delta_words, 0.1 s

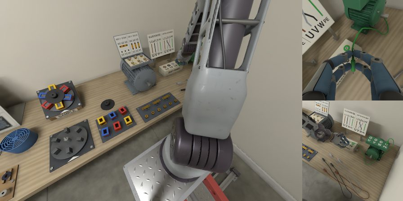R 233 417 739, 10 74 67, 93 17 -32, 0, tips 18 -7 147, 18 9 147, -18 13 146, -18 -10 146. Base. Camera 525, 0 78 63, 100 0 0

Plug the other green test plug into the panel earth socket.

R left 3 up 9 away 15 tipaway 8 ccw 5 tipright 3t501513494i500481492m500485494r500514494 B500500500
